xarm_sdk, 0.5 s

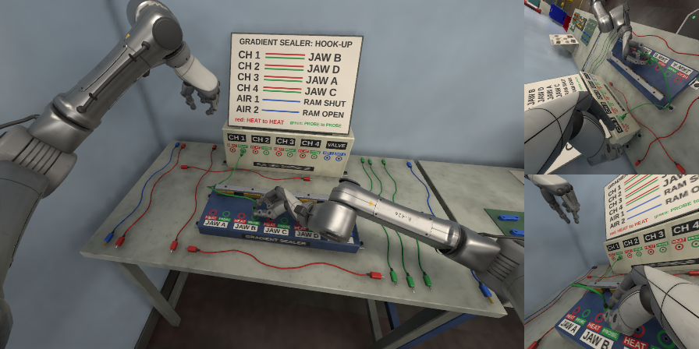R 548 15 83, 2 83 -56, 99 4 10, 0, tips 17 42 133, 17 63 135, 7 48 67, -11 46 60. L 736 176 310, 46 28 -85, 5 94 34, 15, tips 15 -29 134, 16 -72 135, 7 -47 80, -11 -43 72. Base. Head 0 41. Camera 140 0 583, 75 0 -66, 0 -100 0
right.set_servo_cartesian([547.8, 15.4, 83.2, 170.0, -55.5, 100.3])
right.set_gripper_position(0)
right.move_thumb(17.2, 41.7, 132.5)
right.move_index(17.3, 62.6, 135.2)
right.move_middle(7.3, 48.3, 67.5)
right.move_ring(-10.9, 46.5, 60.0)
left.set_servo_cartesian([735.5, 175.7, 310.0, 158.2, 24.5, 167.5])
left.set_gripper_position(120)
left.move_thumb(15.0, -28.8, 134.4)
left.move_index(16.3, -72.4, 135.2)
left.move_middle(6.7, -47.0, 80.1)
left.move_ring(-10.7, -43.4, 71.5)
base.move(0.0, 0.0, 0.0)
head.move(-0.1, 41.3)

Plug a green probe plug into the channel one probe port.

right.set_servo_cartesian([547.5, 16.4, 74.0, 169.9, -55.5, 100.3])
right.move_thumb(20.2, 77.7, 113.5)
right.move_index(27.2, 17.7, 105.2)
right.move_middle(7.2, 48.0, 68.2)
right.move_ring(-10.9, 46.2, 59.8)
left.set_servo_cartesian([735.4, 175.7, 310.1, 158.3, 24.5, 167.6])
left.set_gripper_position(115)
left.move_thumb(14.9, -28.5, 134.2)
left.move_index(16.3, -72.5, 135.5)
left.move_middle(6.3, -46.7, 79.7)
base.move(0.0, 0.1, 0.0)
